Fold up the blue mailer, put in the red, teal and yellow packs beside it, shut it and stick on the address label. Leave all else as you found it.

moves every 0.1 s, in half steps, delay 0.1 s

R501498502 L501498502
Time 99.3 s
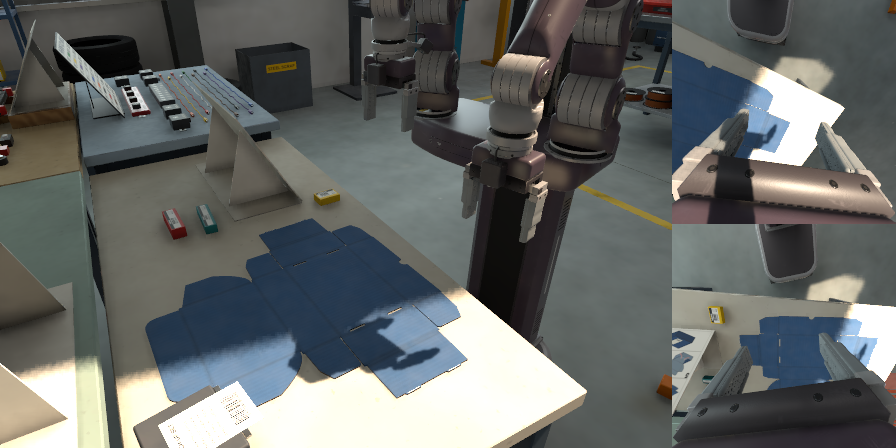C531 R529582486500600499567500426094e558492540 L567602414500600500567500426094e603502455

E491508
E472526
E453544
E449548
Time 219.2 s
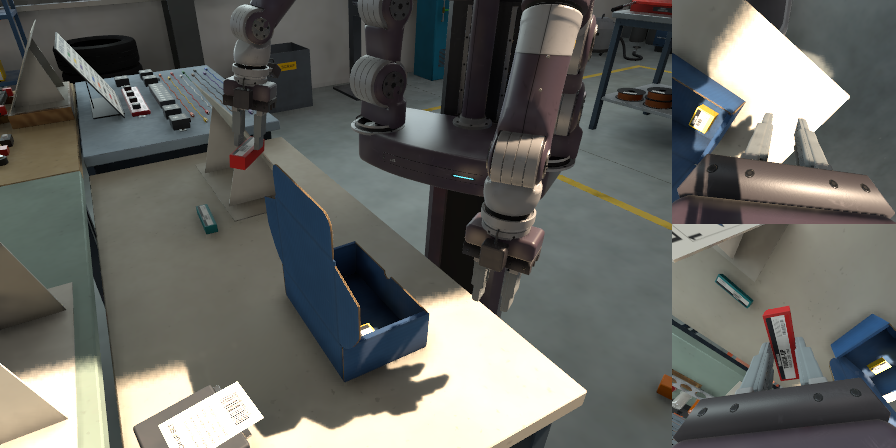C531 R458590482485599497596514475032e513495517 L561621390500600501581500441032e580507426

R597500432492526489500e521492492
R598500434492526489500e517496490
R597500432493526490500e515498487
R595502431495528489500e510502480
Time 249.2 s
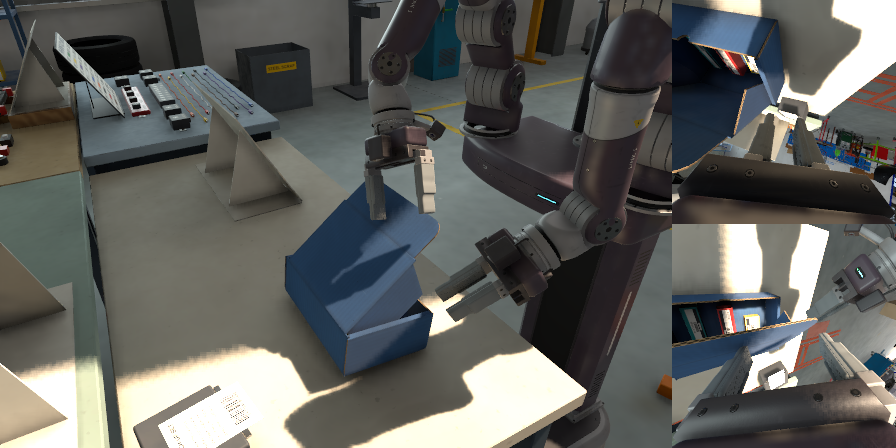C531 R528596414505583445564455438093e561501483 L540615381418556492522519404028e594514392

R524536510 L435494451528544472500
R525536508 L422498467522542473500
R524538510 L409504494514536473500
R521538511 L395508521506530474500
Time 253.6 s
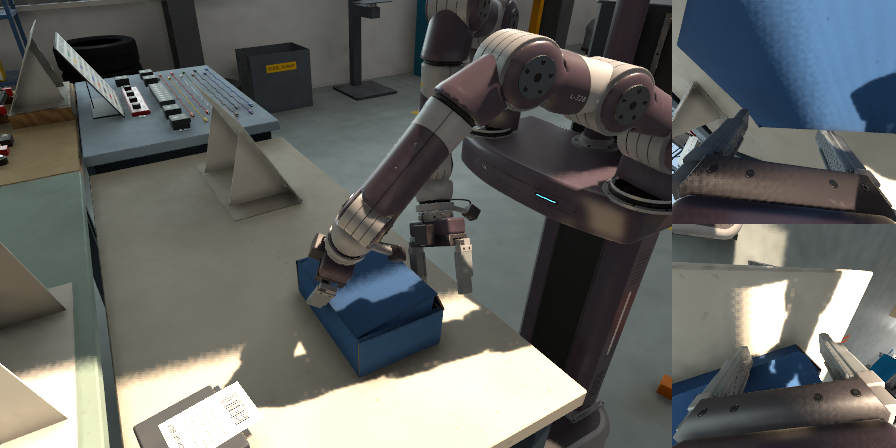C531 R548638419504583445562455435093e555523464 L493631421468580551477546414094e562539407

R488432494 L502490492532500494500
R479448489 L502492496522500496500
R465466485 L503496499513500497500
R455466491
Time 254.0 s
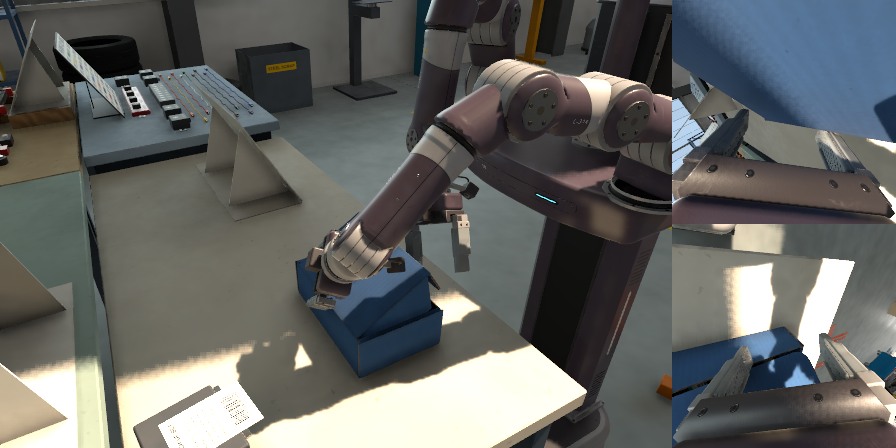C531 R544626418503583445562455435093e558513470 L493629419471569566478563425094e561547401

R451458500 L504498502500498500500
R461466502 L504500504496498500500
R474478498 L506506505493500501500
R490500497 L505510507485502503500
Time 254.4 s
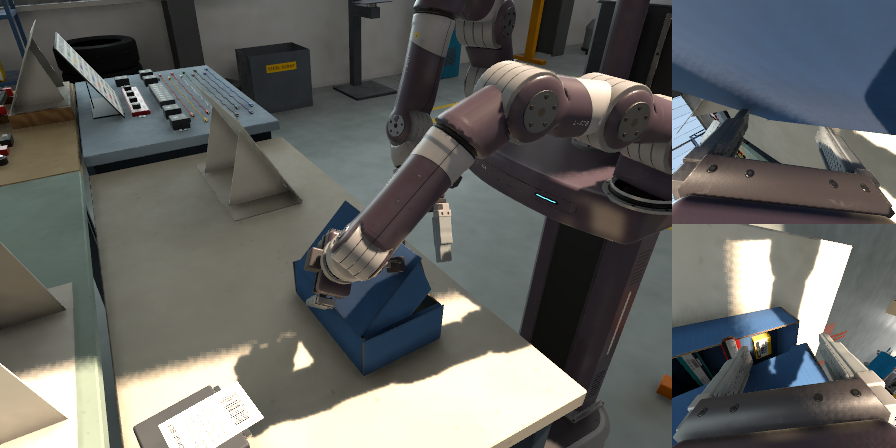C531 R536619417504583445561454436093e555510473 L493628419471569567480564426094e561546401

R504518502 L504510509477502506500
R512528506 L505510512471500508500
R514526507 L504510511470498507500
R517514511 L504510509475498505500
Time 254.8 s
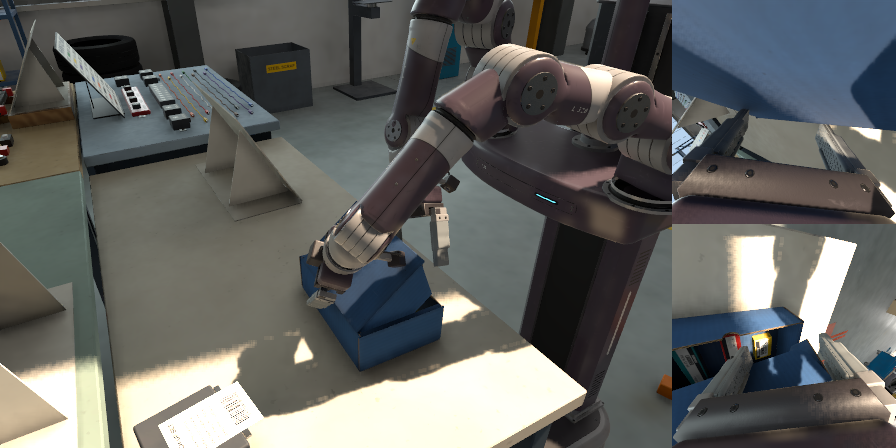C531 R536623417504583445562455436093e554513472 L493630420469577556478552417094e562541405

R522502514 L502508505480500503500
R527492514 L502508505480500503500
R529486514 L504510504479498503500
R530482515 L505512507479498503500
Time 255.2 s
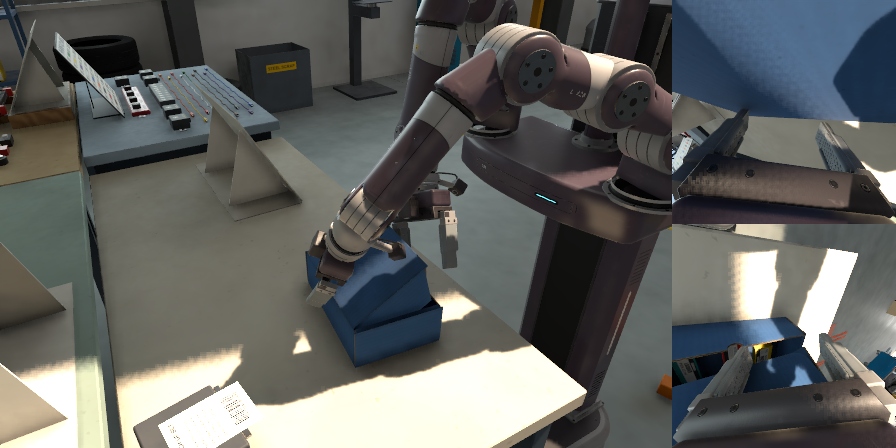C531 R540625419503583445562455436093e556513472 L493631421466583543478538410094e562536410

R532478516 L504512506479498503500
R530470515 L504512504480498503500
R530468515 L503512504486500502500
R519476507 L504510504491500500500
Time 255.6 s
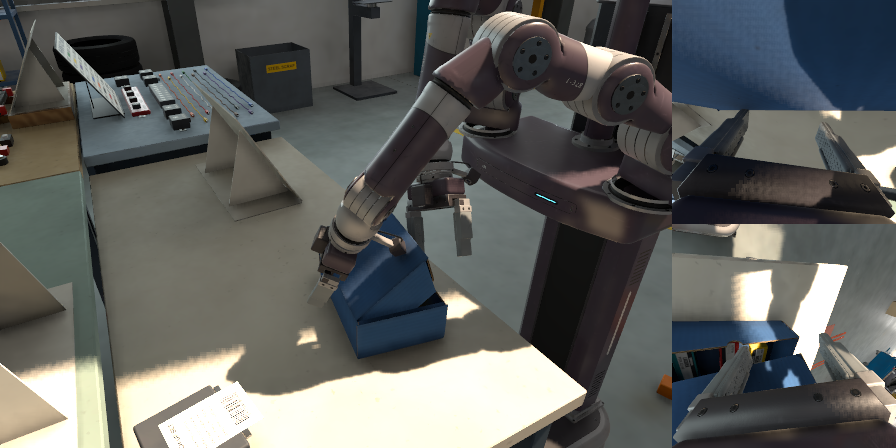C531 R547620422503583445562455436093e561508475 L493633422463588531479524405094e563534415

L503508504496500503500
hold
hold
hold
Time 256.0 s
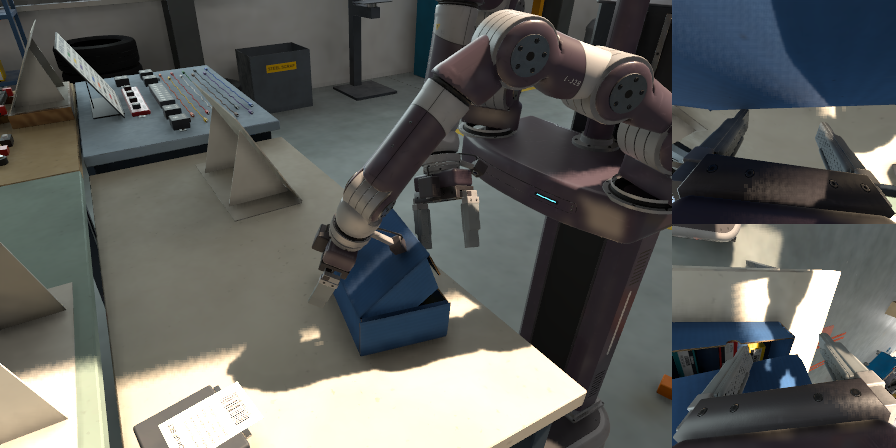C531 R549618424504583445561455435094e563506477 L493634422464589528480522405094e562533416

L511500514517508497500
L520492526535516493500
L527484531544520493500
R499496502499502502500 L530480533544520493500
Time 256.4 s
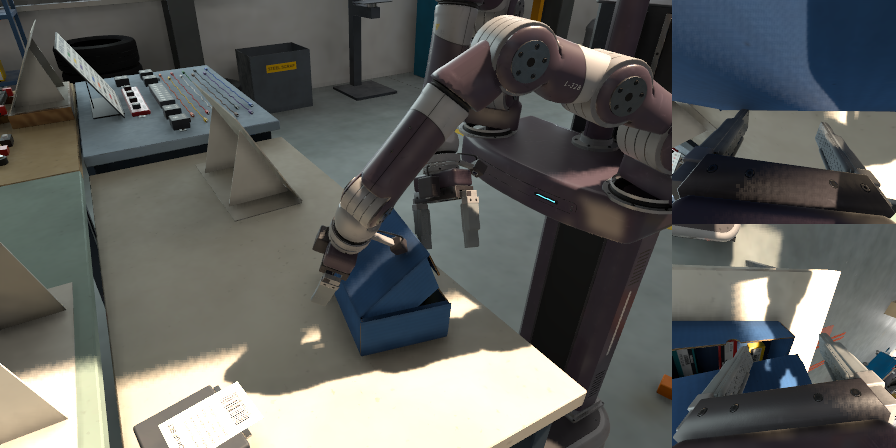C531 R549618423504583445562454436093e563506477 L495633425469586540476534409094e562535413

R494498504499518502500 L532476534543520495500
R486498506501534503500 L528476532540518496500
R480494503501526503500 L520482522526512497500
R478488500 L513490513
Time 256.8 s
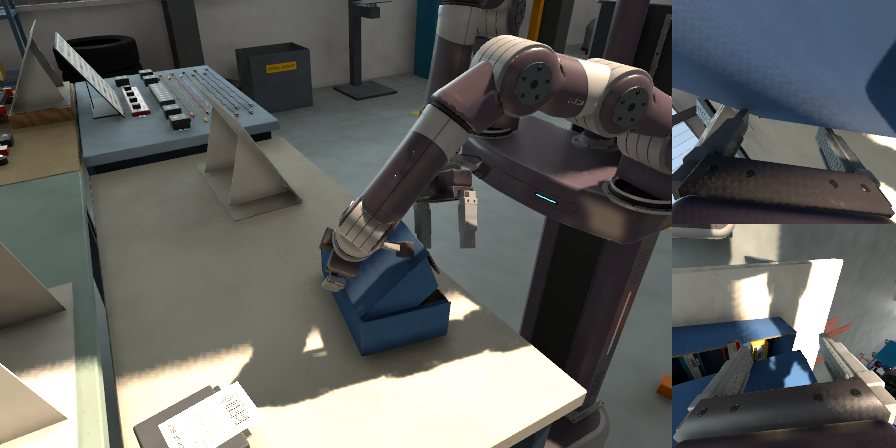C531 R548618424496583444553455428093e565506477 L501629432481571568468561427094e561541407

R480482499
R483478498
R490484497
hold
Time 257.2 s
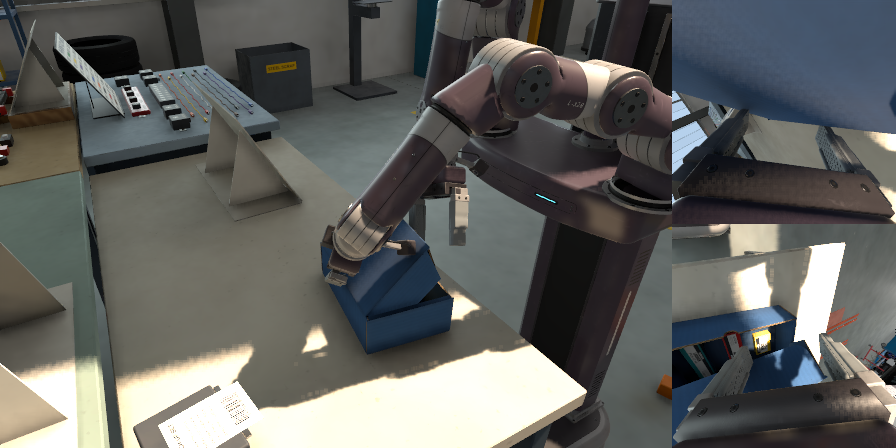C531 R544616424494583445549454426093e565505478 L503627433484569571467564430094e561541407

hold
hold
R502490510499492502500 L503504504501494503500
R503482520499486502500 L502506505498488504500
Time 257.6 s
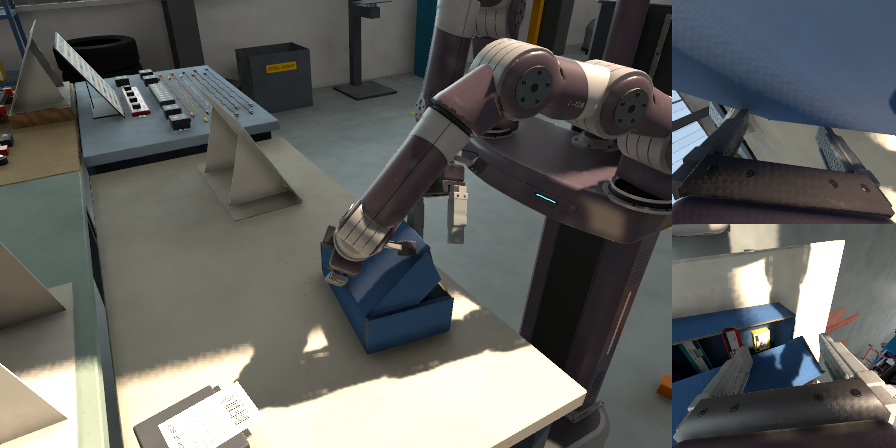C531 R544615424494583445550455426093e565504479 L503627433483569571467564430094e561541407

R503484515 L504508506494490504500
R504488506 L504506506491496504500
L504506504492500503500
R502498501 L505506503495500502500
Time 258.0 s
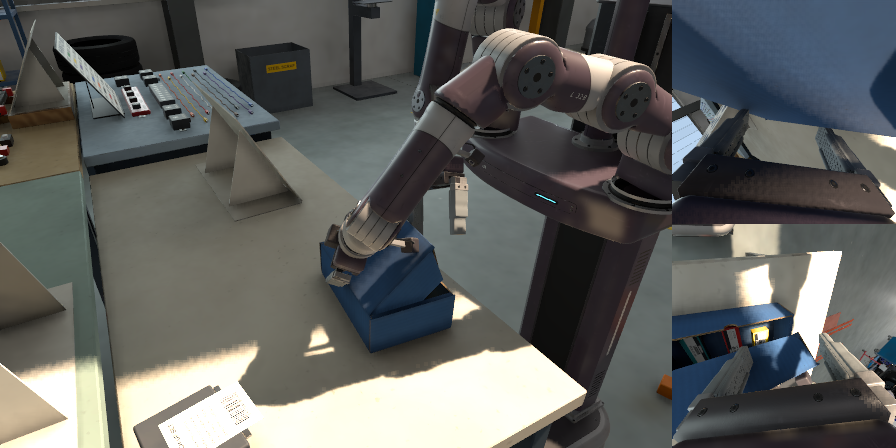C531 R544612426497583444554454429093e565502482 L502628434478571567470560426094e562538408

R500500500
L505504503496502503500
hold
hold
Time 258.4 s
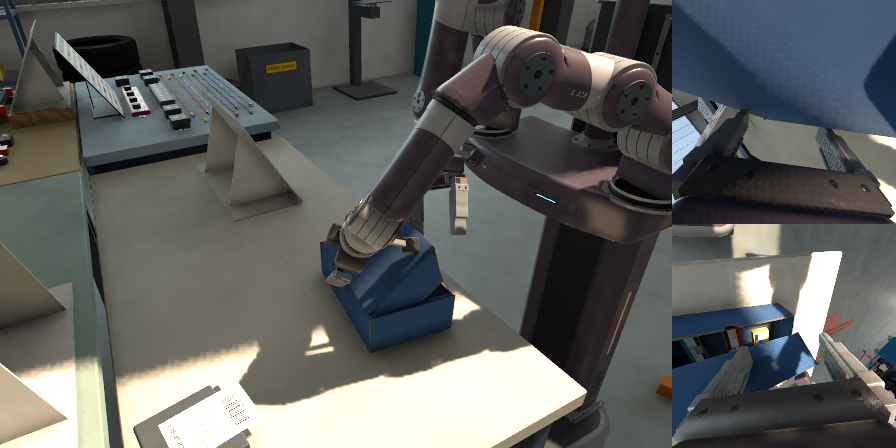C531 R545613426497583444554455429093e565502482 L502629434477572566470559425094e562537409

R497512505499496502500 L507506508493500501500
R496526507499494502500 L510510512486498502500
R500530509 L510512512479498505500
R507530508 L509510509478500507500
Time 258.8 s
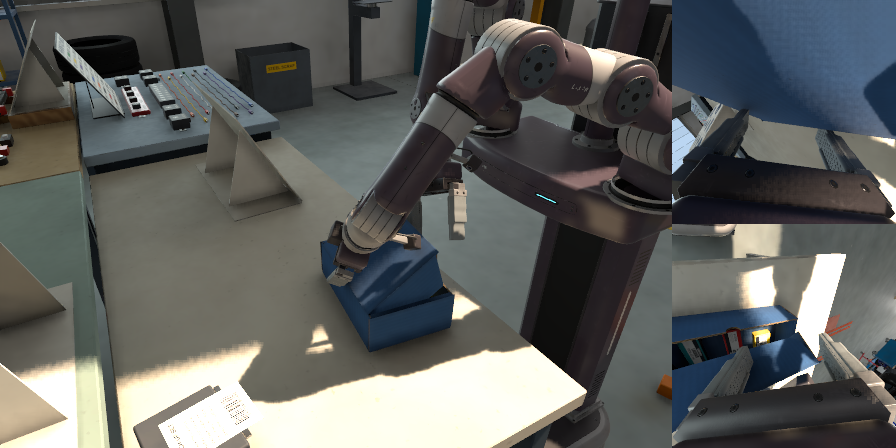C531 R544617427498583444555454430093e563504480 L503629435475575561470554421094e563536411

R512530506 L507510508477500506500
R512528504 L507510508478500504500
R505516503 L506508505486500502500
R502504501
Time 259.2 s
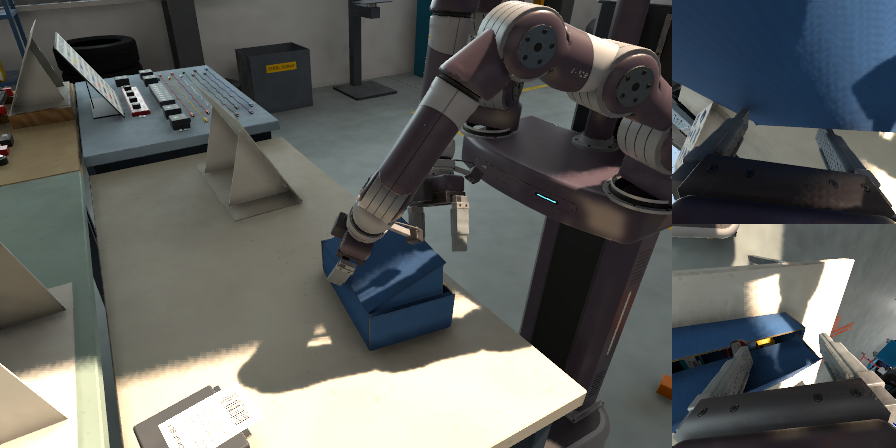C531 R546623428498583444555455430093e561509477 L503631436471582549469540414094e564531416

hold
hold
hold
R506500505 L506508510490500502500
R511504510502500501500 L508512515483500503500
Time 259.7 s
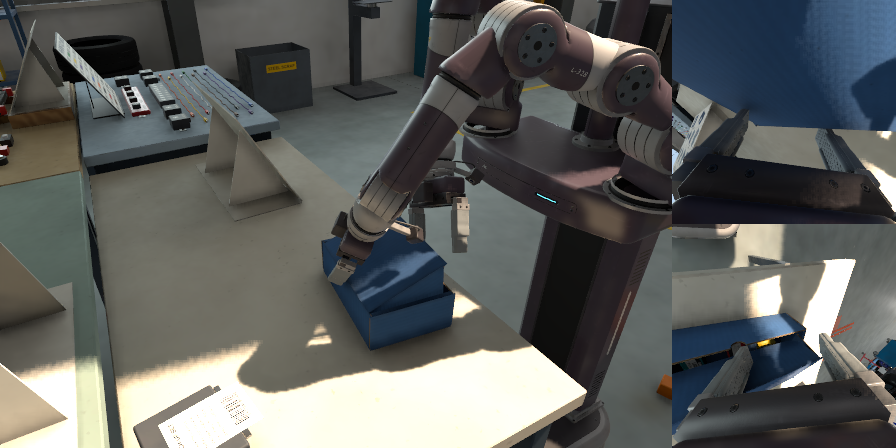C531 R547623428498583444555455430093e561509476 L503631436471582549469540414094e564530416

R513500509 L508514515480500503500
R517496506 L506516510480498503500
R523488507 L504518506482496504500
R529482510 L502520505482496504500
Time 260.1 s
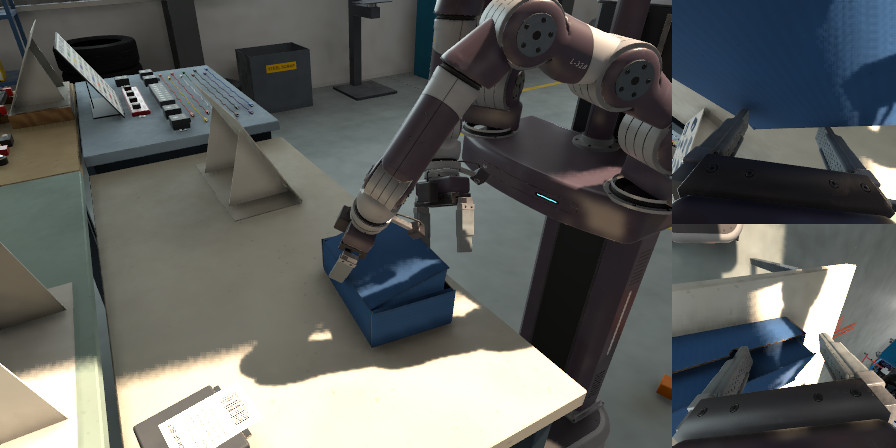C531 R550624430497584445554455429094e562509476 L504631438468586540468530410094e565528420

R534476513 L502522505
R537474515 L502516505493498501500
R535470511 L503514504
R527470509 L504512502
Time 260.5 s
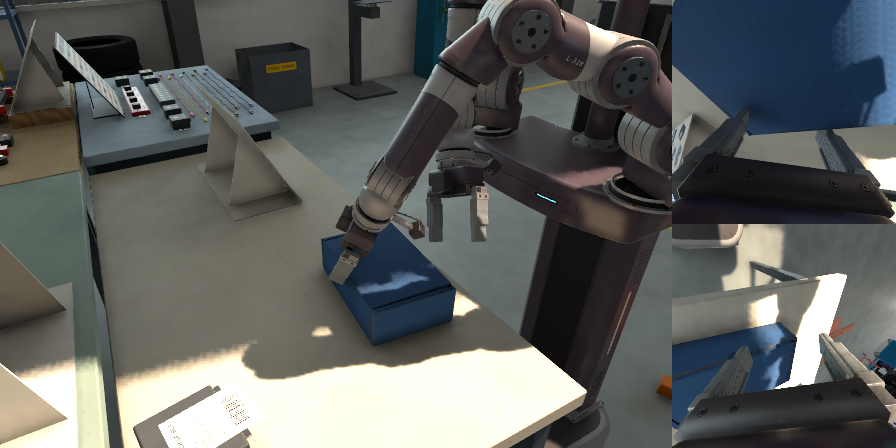C531 R556620432497583445555455429093e568505480 L504634438466588532468522408094e565528423

R515480505
hold
hold
hold
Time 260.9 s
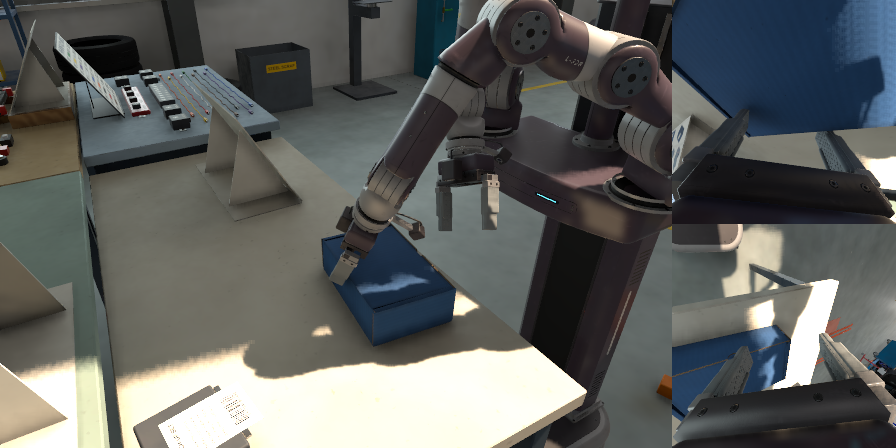C531 R560616434497583445555455430093e572502483 L504634438466588532468521408094e565528423

hold
hold
R504500500
hold
hold
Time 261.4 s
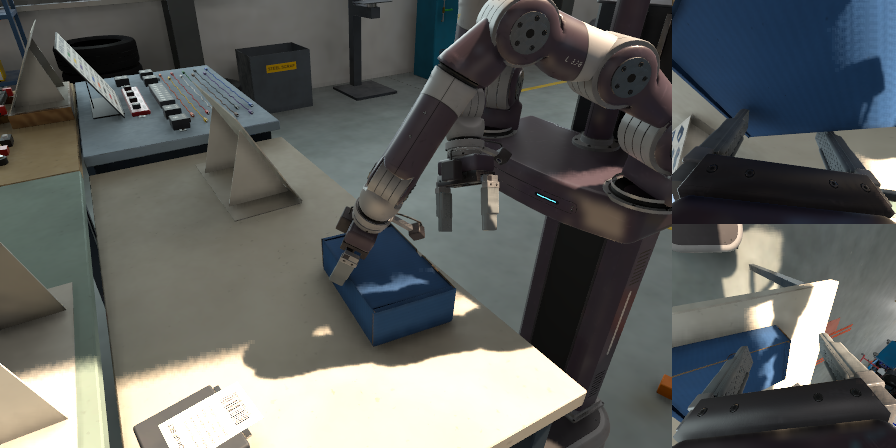C531 R560616433497583445555455430093e572502483 L504634438466588532468521408094e565528423

hold
R487488538e501494538 L502464492
R471478575498500499500e499484573 L503424477
R457474586497502496500e493484575 L516424446
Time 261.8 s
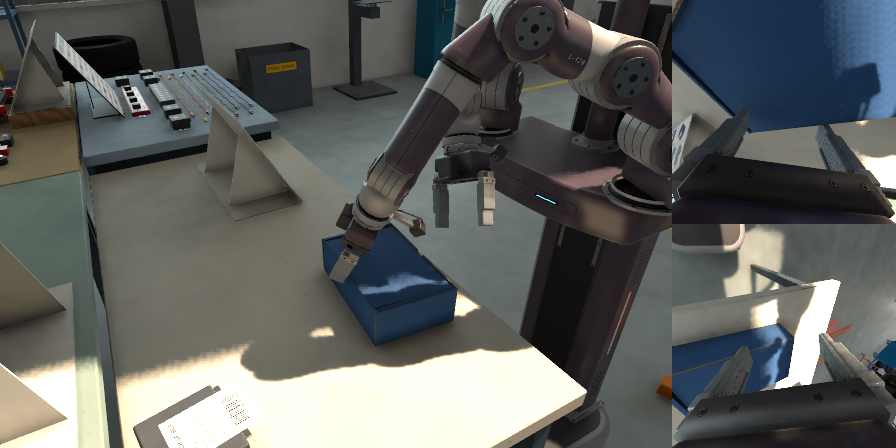C531 R558614439498583445555455430093e572501486 L504630436466588532469521407094e566526423

R446480576496506494460e481488555 L536454415
R429488556496510489460e460498536 L541474397502498501500
R417494536495512484460e442508522 L536480393505494503460
R408498527494514481460e429516516 L519486395518484505460
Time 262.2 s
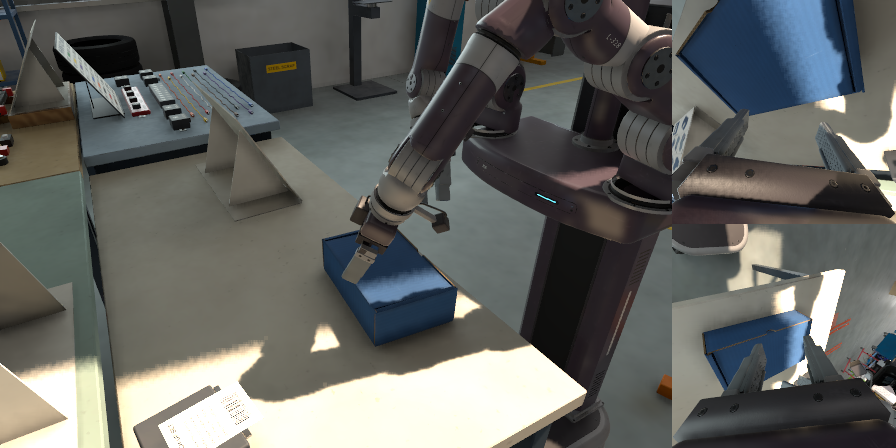C531 R545610453501581441549449430053e568499499 L511620419465588532470522407094e574518414

R406498526492514480460 L502490403529474508460
R405498524492514480485 L483496419537468512476
R405498524492516480500 L469498433542464515500
R406498522492516480500 L464500439544462515500
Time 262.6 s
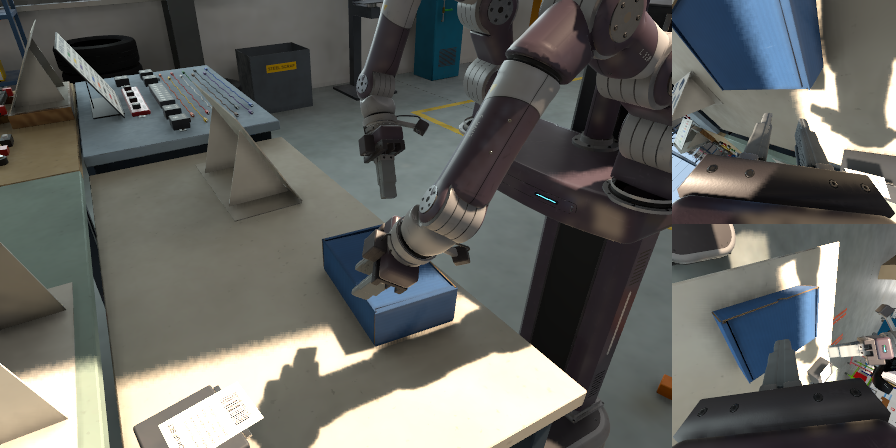C531 R524610459507577436533438429000e552503503 L510619399452576543486542410034e577521399

R406498522492516480500 L464500439544462515500
R404498521491516482500 L464500439546462516500
R411498520491514482500 L464500439545460518500
R445498515495510488500 L465500437545460518500
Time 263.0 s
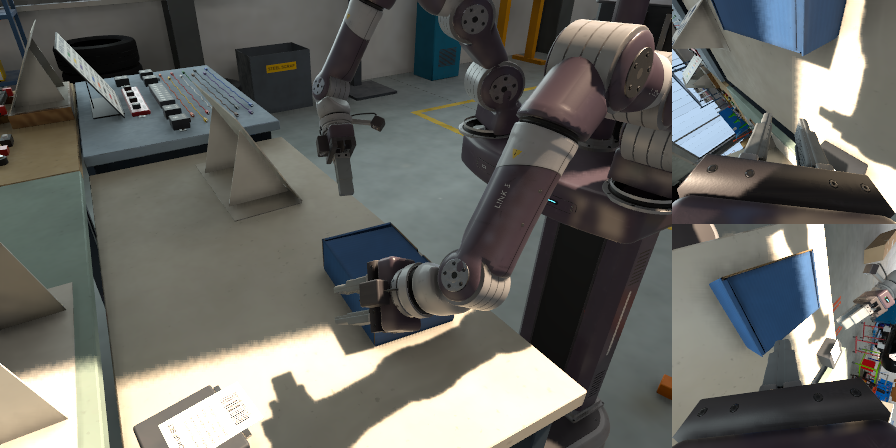C531 R504610463511571431515430430000e538511507 L502619386431554549503569428034e576533386

R481498506497504496500 L465498435546460516500
L466498434546460516500
L466500434544460515500
L465502433544460515500
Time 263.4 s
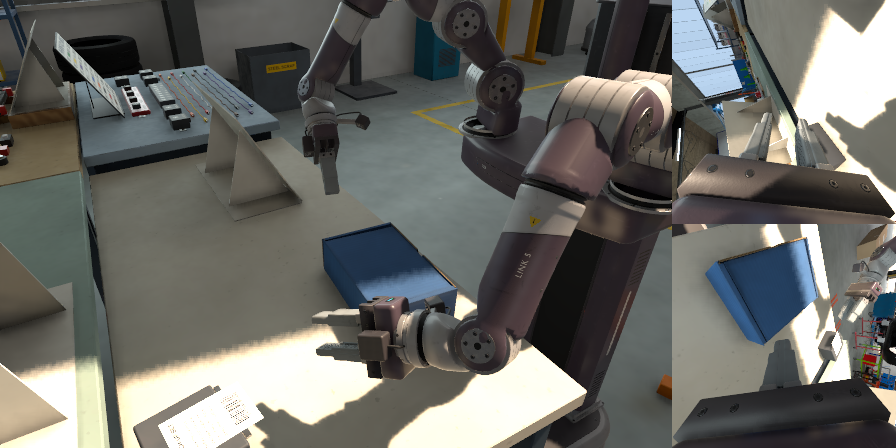C531 R499610465512570429511428431000e534515509 L494620372413530540511589457034e576546378

L465500433546460516500
L467500432546460516500
L473502435542462515500
L484500461526476511500
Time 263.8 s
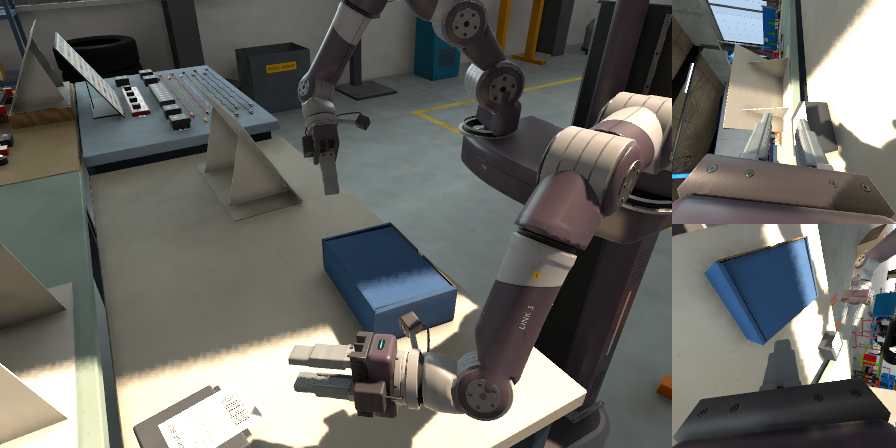C531 R499610464512570429511428431000e534515509 L486620357403509521508599491034e575559375

L495498488509490505500
L500498500
hold
L499502502500500500496
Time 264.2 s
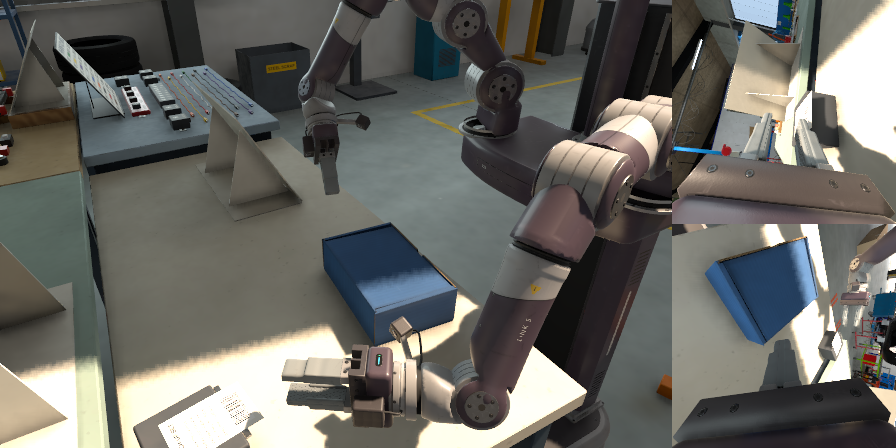C531 R499610464512570429511428431000e534515509 L485620354401505514505600500034e574563375

L490522502
L481542502
L476550503
L473544504
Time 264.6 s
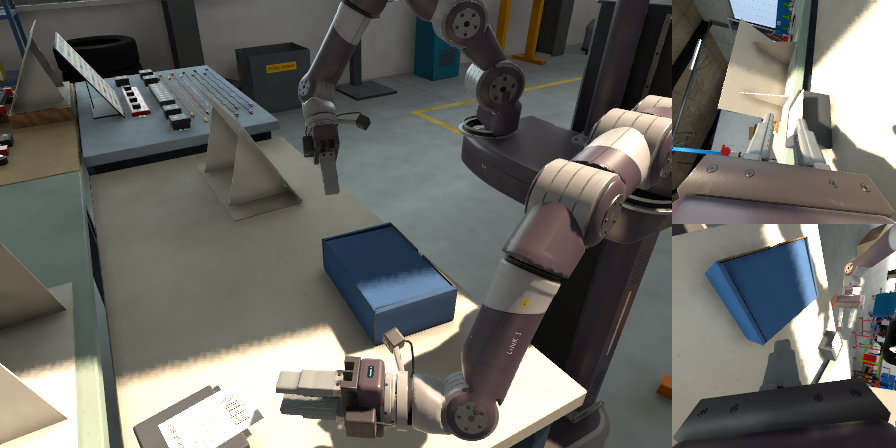C531 R499610464512570429511428431000e534515509 L482627354401505514505600500030e573570375

L470528505
L468512506
L470502507
L477498506
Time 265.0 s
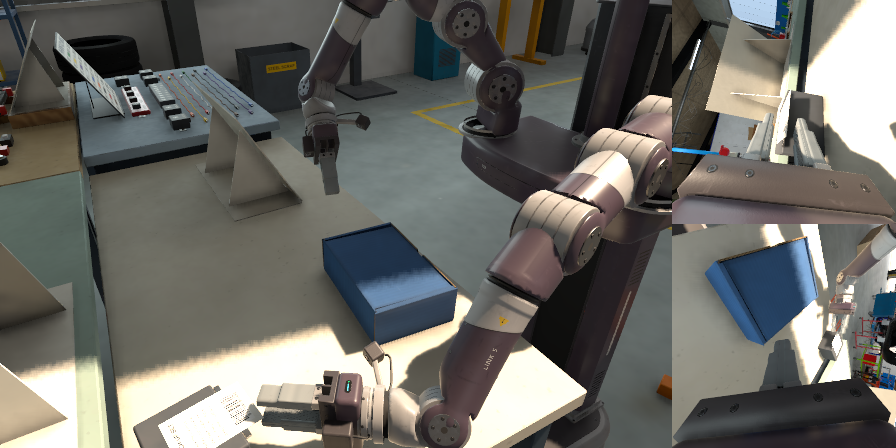C531 R499610464512570429511428431000e534515509 L475632355401505515505600500030e571581378

L489498504
hold
hold
L502496501500500500470
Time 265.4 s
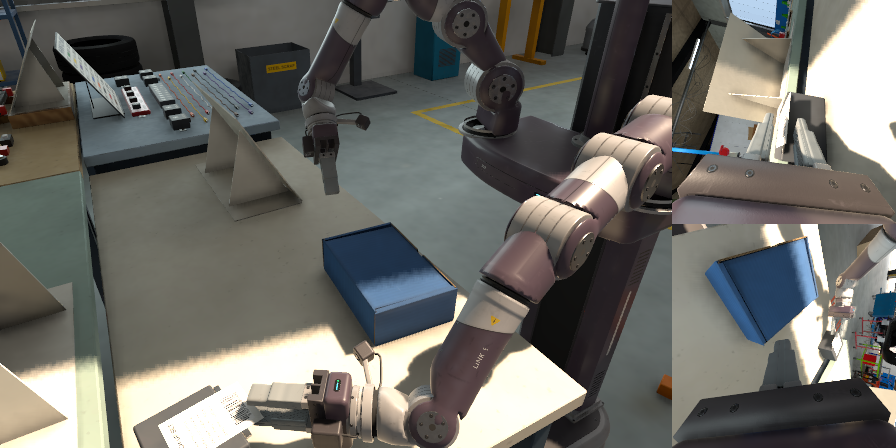C531 R499610464512570429511428431000e534515509 L472632355401505514505600500030e571584379

hold
hold
hold
hold
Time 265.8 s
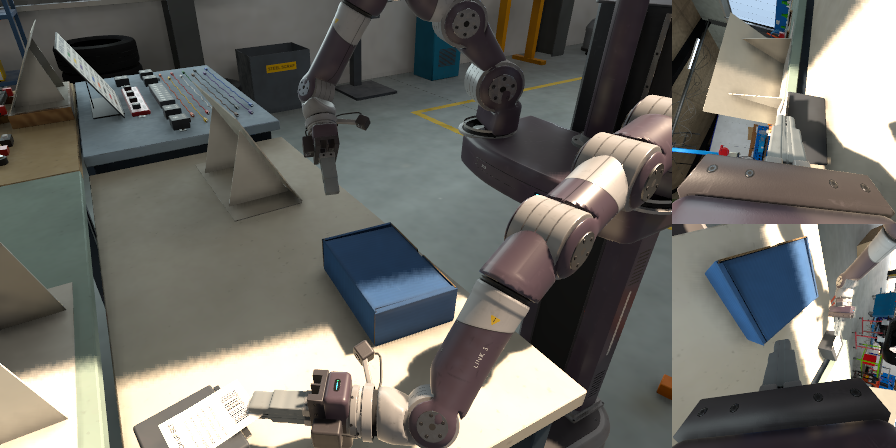C531 R499610464512570429511428431000e534515509 L472632355401505514505600500000e571584379

L504494502
L504486500
L511474501
L516462499
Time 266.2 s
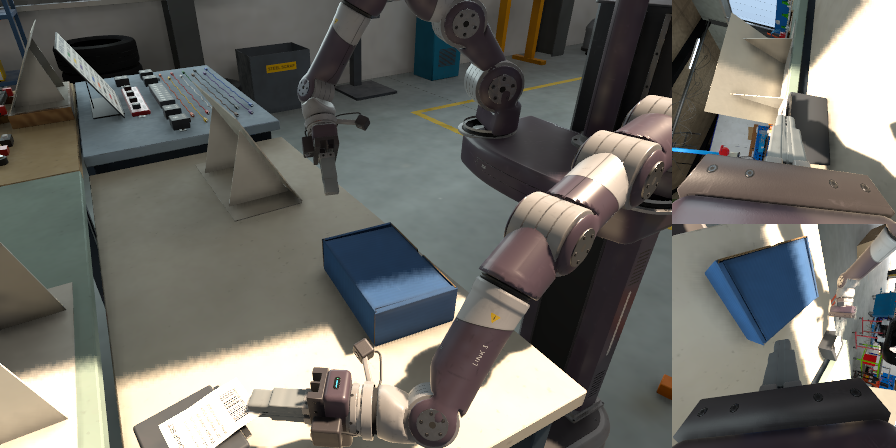C531 R499610464512570429511428431000e534515509 L473631355401505514505600500000e570583379

L519446498
L519438498
L521430497
L521434497
